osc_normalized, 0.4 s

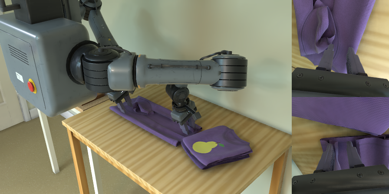R 432 -220 35, 33 0 -94, -94 -1 -33, 32. L 359 93 41, 32 0 -95, -95 0 -32, 32. Base. Camera -406 -935 777, 57 67 -47, 74 -67 -5

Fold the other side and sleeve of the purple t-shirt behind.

[-0.114, 0.008, 0.091, -0.003, 0.296, 0.002, 0.33, 0.001, -0.011, 0.101, 0.001, 0.268, 0.005, 0.31, 0.000, 0.000, 0.000]
